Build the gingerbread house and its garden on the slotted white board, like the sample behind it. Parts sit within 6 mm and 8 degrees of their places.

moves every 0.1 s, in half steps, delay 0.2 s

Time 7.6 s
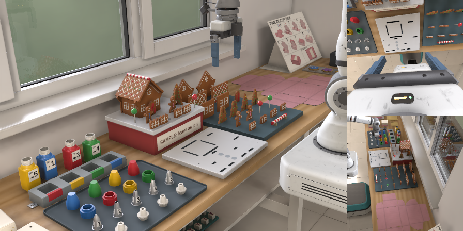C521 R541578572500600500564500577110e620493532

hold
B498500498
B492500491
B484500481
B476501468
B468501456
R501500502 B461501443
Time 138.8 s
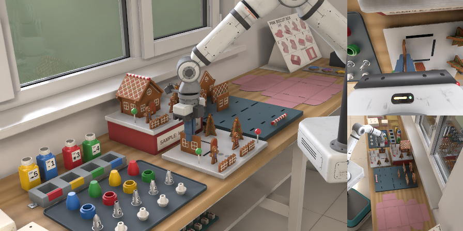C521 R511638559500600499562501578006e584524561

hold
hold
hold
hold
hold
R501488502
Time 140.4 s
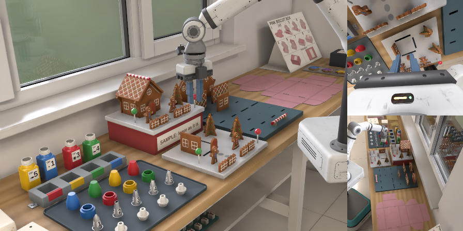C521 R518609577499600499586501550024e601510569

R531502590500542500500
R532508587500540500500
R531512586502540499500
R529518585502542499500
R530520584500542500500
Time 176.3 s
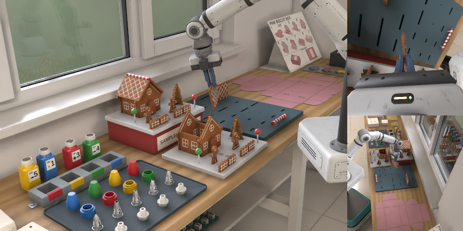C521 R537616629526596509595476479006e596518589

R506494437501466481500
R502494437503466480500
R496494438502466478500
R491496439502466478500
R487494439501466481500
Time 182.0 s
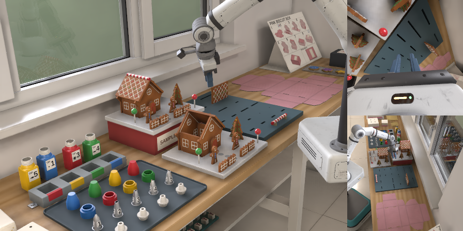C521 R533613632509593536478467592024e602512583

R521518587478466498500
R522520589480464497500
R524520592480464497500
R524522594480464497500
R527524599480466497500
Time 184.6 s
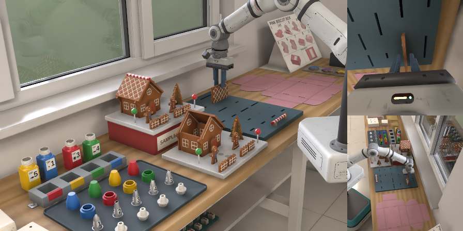C521 R547634686500600500424500565024e602536624

R499498498500500500483
hold
R500500500
hold
hold
hold
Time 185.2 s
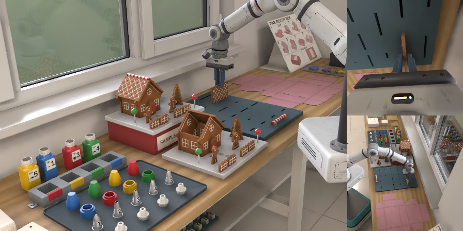C521 R547634687500600500424500565007e602536624

R502500499500500500497
hold
R500496500
R499480498500500500507
R498458496
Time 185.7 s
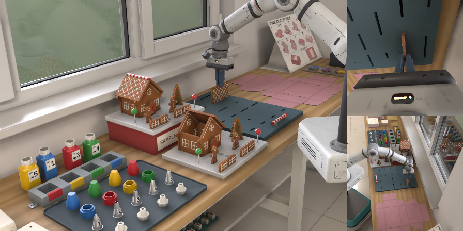C521 R547634687500600500424500565006e603536624

R496430480496508500500
R492414461493516499500
R486412437490524499500
R481420417487528498500
R478434402486532499500
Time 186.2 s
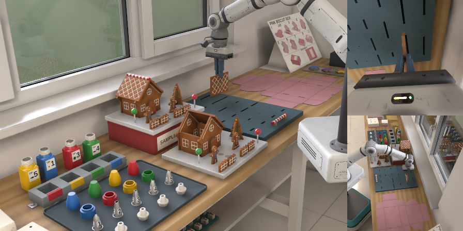C521 R546618679500600496430503572006e605528618

R476446394483534498500
R474454391483536498500
R474460391483536498500
R474466391483538498500
R475472393483538498500
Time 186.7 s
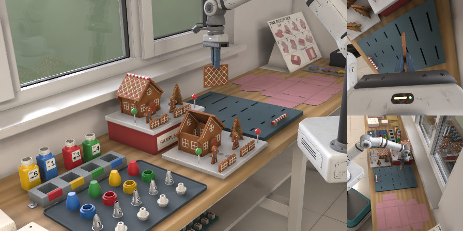C521 R539604653498598483455515588006e607518606

R474476395483538498500
R473476398483536498500
R473478398483536498500
R473480398483536498500
R475482397483538498500
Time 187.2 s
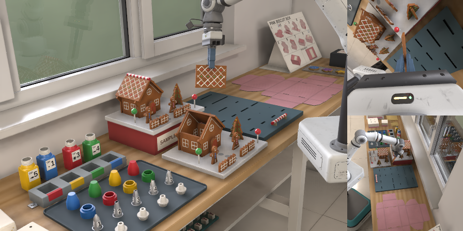C521 R532598627492595470485529595006e609511595

R475484397483538498500
R473488394483536498500
R471492393484536500500
R471496390484536500500
R470502388483536498500
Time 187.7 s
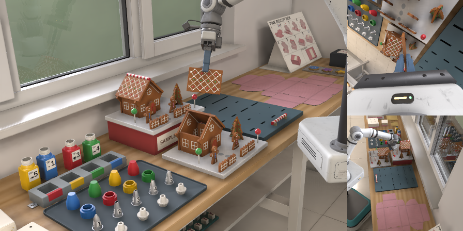C521 R525595600482590461517542589006e612506585

R469514387483536498500
R470528391484534500500
R475546402487530501500
R480562418488528500500
R485570444490522499500
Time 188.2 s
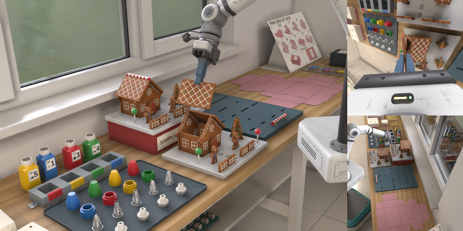C521 R518600573470585456542553574006e612504576

R490566469493516499500
R496552489496508500500
R498538496497504499500
R500518500
R500506500
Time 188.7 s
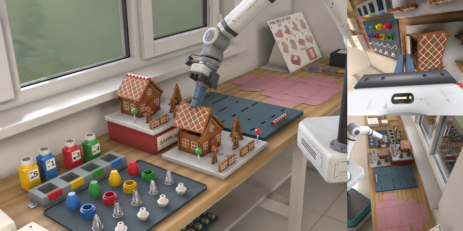C521 R515614564466583455552556565006e605508574

hold
hold
R504504503499500503500
R505510504
R505512504499502503500
R502510504497500504500
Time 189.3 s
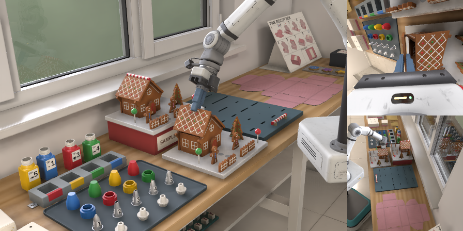C521 R516616565465582455551557564006e605508575

R501508502
R499508498498500501500
R498506496
R498504496
hold
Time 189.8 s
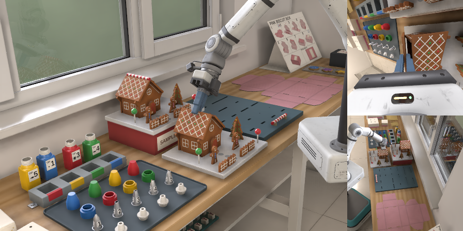C521 R515619565463581454550559563006e603509575

hold
R500500500500500500510
R500500500500500500506
hold
hold
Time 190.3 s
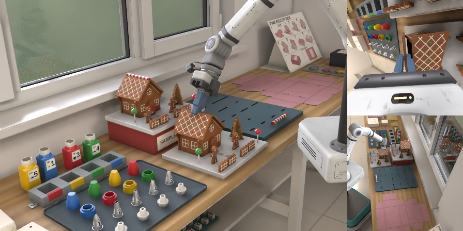C521 R515619565463581454550559563016e603509575

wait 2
R501496502
R505490504
R508484510
R511480512
R509482511
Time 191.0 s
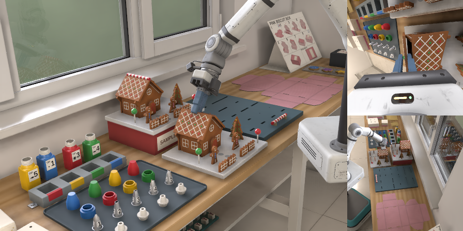C521 R516617566463581454550559563012e605509576

R505488504
hold
hold
hold
R508488507502502499516
R521480518501508497500
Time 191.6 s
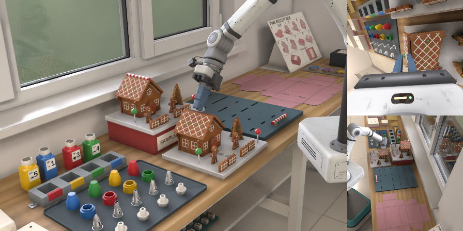C521 R517615567463581454550559563012e607507576

R546486534501518493500
R565502547500528488500
R574512551501534486500
R572516552502536483500
R568518549502536483500
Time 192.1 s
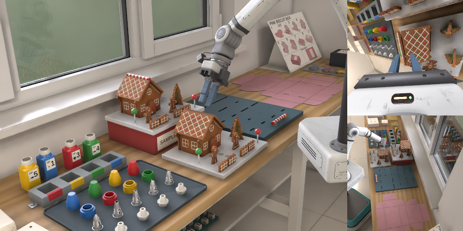C521 R527613574462583460562555555028e616502576

R564520545502536483500
R561518544504538482500
R559518541504538482500
R557516541502538483500
R558518539502536483500
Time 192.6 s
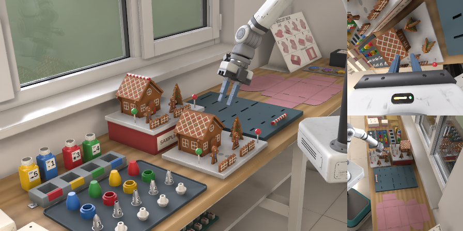C521 R544618586464589473584543532028e625499576

R556518540502536483500
R555518538502538483500
R556518540502538483500
R558518539502538483500
R558520539502536483500
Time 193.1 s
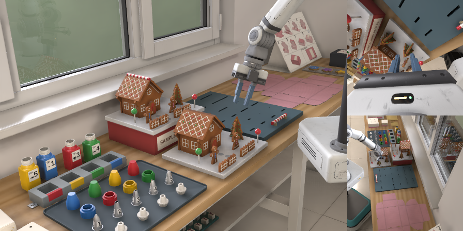C521 R559622596471594485595530502028e630497576

R558520539502536483500
R561520540502538483500
R562522539501538481500
R563526540501538481500
R564528542502536483500
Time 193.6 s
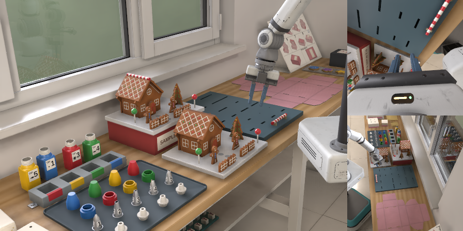C521 R574627605481598494594516471028e633497579

R567532543502536483500
R569536542503534485500
R560540538503530485500
R549540530502524487500
R531536519501514493500
